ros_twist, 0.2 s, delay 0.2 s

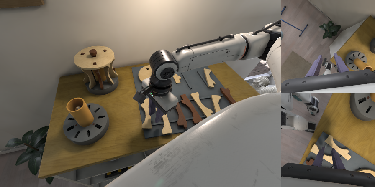R 331 -234 63, 0 0 -100, 100 3 0, 30. L 500 299 249, 0 0 -100, 50 -87 0, 50. Base. Head -32 50. Camera 135 -41 528, 54 -34 -77, -53 -85 0

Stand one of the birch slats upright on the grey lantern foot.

right_twist: {linear: {x: 0.029, y: 0.003, z: -0.005}, angular: {x: 0.02, y: 0.00, z: 0.74}}
right_gripper: {position: 0.037}
left_twist: {linear: {x: 0.000, y: 0.000, z: 0.000}, angular: {x: 0.00, y: 0.00, z: 0.00}}
left_gripper: {position: 0.051}
cmd_vel: {linear: {x: 0.000, y: 0.000}, angular: {z: 0.00}}
head: {pan: 0.00, tilt: 0.00}
